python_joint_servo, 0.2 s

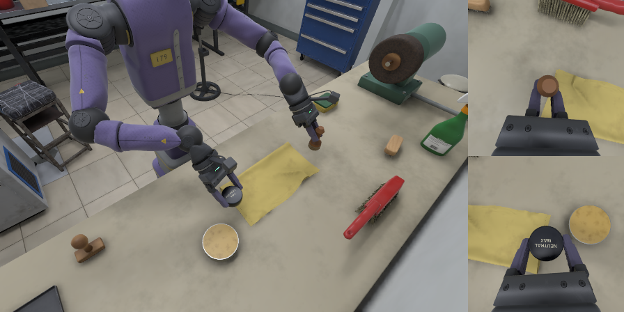R joints 56 34 -73 92 28 -54 -130, 477 -77 898, 65 18 -73, 27 -96 0, 53. L joints 45 49 -52 90 28 -57 -127, 488 255 914, 67 12 -73, 18 -98 1, 15. Torso joints 403. Camera 727 -277 1414, -51 42 -75, 63 77 1
right.servo_j([0.983, 0.592, -1.278, 1.597, 0.481, -0.939, -2.263])
right.gripper.move(0.053)
left.servo_j([0.792, 0.854, -0.911, 1.576, 0.484, -1.003, -2.223])
left.gripper.move(0.015)
torso.move(0.403)

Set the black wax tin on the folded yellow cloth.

right.servo_j([1.005, 0.443, -1.314, 1.503, 0.469, -0.925, -2.293])
right.gripper.move(0.043)
left.servo_j([0.809, 0.864, -0.907, 1.608, 0.502, -1.033, -2.229])
left.gripper.move(0.007)
